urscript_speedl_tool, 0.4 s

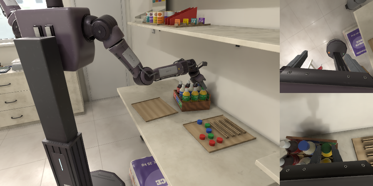R 419 485 1107, 57 81 16, 26 0 -97, 29. L -570 141 1333, 0 100 0, 96 0 -27, 110. Base. Camera 647, -2 42 91, 100 4 0

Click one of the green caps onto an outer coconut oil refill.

speedl(in_tool([0.011, 0.002, -0.006, 0.01, 0.00, 0.01]), a=5) # right
rq_move(154) # right
speedl(in_tool([0.000, 0.006, -0.001, 0.00, 0.00, 0.00]), a=5) # left
rq_move(0) # left
set_base([0.000, 0.000, 0.000])
